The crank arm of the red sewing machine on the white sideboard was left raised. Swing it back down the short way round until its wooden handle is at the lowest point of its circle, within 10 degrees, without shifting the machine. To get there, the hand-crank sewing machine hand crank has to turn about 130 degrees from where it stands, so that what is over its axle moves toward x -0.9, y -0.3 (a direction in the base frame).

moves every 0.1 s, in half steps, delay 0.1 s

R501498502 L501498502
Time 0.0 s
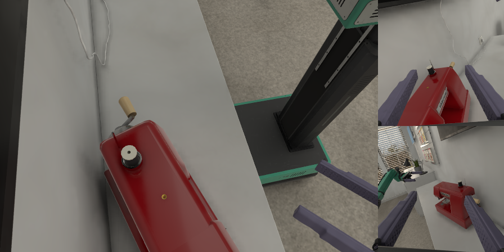C561 R513569419489507401408537513080e577608487 L543589280420507560559525576080e626602307

R501504502 L502502501
R502516501e500516500 L502514501e500516500
R502530501e498532499 L501530502e500532500
R501542502e500542500 L501542502e500542500
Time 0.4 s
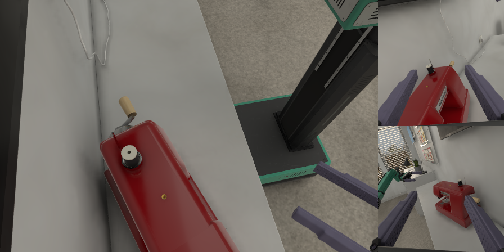C561 R513573419489507401408537513080e577612487 L543592280420507560559525576080e626605308

R501550502e505546497 L500550500e499544502
R502550501e505546497 L502550501e499544502
R502542501e500542500 L502542501e500542500
R501540502e499540502 L501538502e500542500
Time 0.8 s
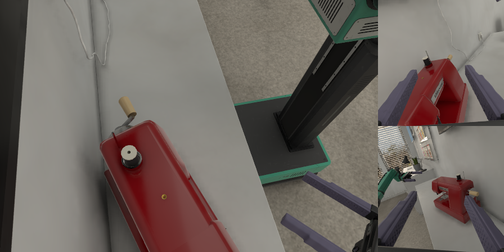C561 R513584419489507401408537513080e578622487 L543603280420507560559525576080e626615308

R501540502e500540500 L501538502e500542500
R501538502e498540499 L501538502e500540500
R502536501e498540499 L502538501e500540500
R500536500e498540501 L502536501e500540500
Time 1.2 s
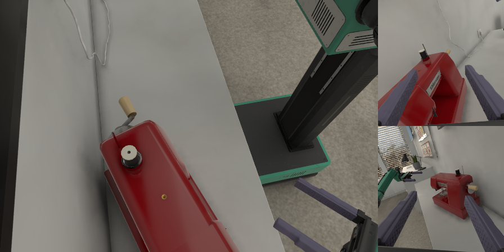C561 R513593419489507401408537513080e578631487 L543612280420507560559525576080e626624308

R502530501e495538505 L502528501e501538498
R501516502e495526505 L499516502e501526496
hold
L502498501
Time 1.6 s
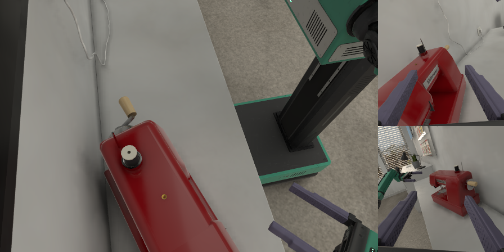C561 R513597419489507401408537513080e576636488 L543616280420507560559525577080e626629307

hold
hold
L499500504498500499500
L490498516493498496500
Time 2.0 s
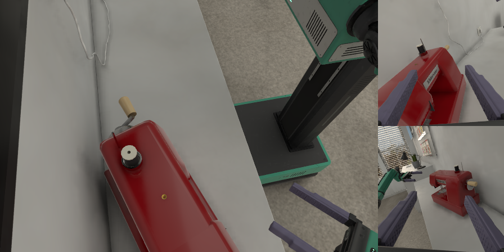C561 R513597419489507401408537513080e576636488 L543616280420507560559525576080e626629307

L478498529487496493495
L464498544481494487500
L452498556473494483492
L447496561470494480500
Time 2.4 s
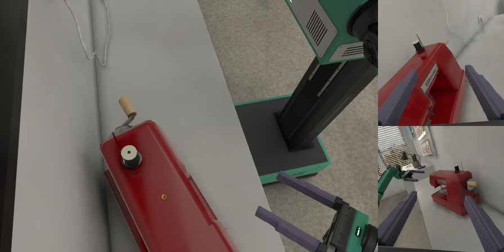C561 R513597419489507401408537513080e576636488 L535616289420523555559530574080e629629309

L447498561470492480488
L447498561472492482500
L447498561472492482497
L448498559470492482500
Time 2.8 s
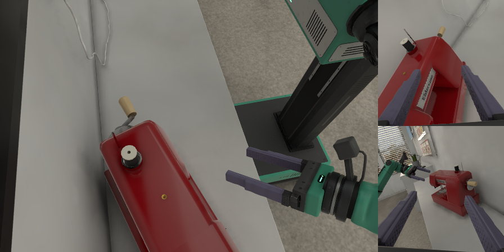C561 R513597419489507401408537513080e576636488 L523616302422546543561537570065e630623304

L448496559470492482497
L448496559472492482500
L452498551473492483496
L470502529481492487500e447480472
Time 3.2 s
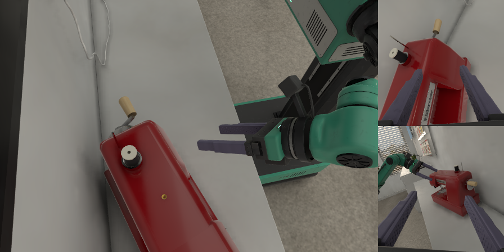C561 R513597419489507401408537513080e577636487 L512616314428565527563543565058e622608293

L486500515489494493500e440546499
L485494519492498498500e432558507
L484494523492500498500e451518498
L487496519493498496500e472484489
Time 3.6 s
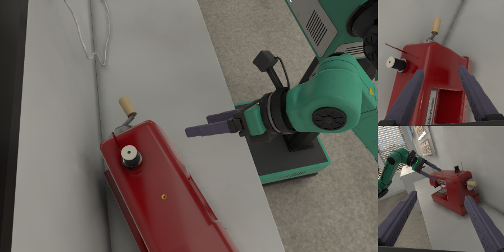C561 R513597419489507401408537513080e577636488 L508615318431569520563545563058e610615292

L490498516493498496500e483472485
L490498514493500496500e485466486
L491498512493498496497e485462486
L487496517493500496500e481448485
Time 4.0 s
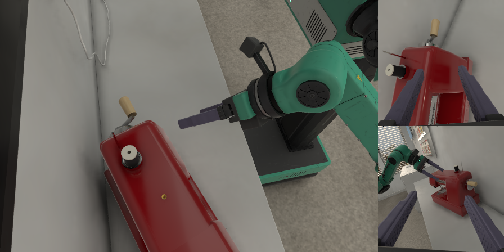C561 R513597419489507401408537513080e577636487 L505615322433573514564546561055e606607289

L486498521493500496500e483436485
L489498512493498496500
L490500508495496497500
L489498512495498497500e465492499
